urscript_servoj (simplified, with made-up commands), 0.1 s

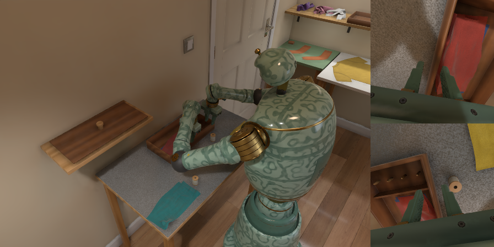R joints 60 18 -55 99 103 -141 26, 493 -82 104, 8 0 -100, -100 1 -8, 35. L joints 60 23 -56 103 104 -138 23, 487 104 104, 9 0 -100, 100 -2 9, 32. Torso joints 277. Base. Camera -255 926 1106, 53 -57 -63, -75 -67 -3
right: servoj([1.0399, 0.3076, -0.9556, 1.7335, 1.7942, -2.4624, 0.4471])
right: rq_move(174)
left: servoj([1.0485, 0.3938, -0.9803, 1.7985, 1.8099, -2.4124, 0.4038])
left: rq_move(180)
set_torso([0.277])
set_base([0.000, 0.000, 0.0000])

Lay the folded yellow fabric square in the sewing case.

right: servoj([1.0125, 0.4231, -0.9725, 1.8707, 1.8660, -2.4666, 0.5018])
left: servoj([1.0616, 0.3545, -1.0498, 1.8431, 1.8592, -2.4462, 0.5432])
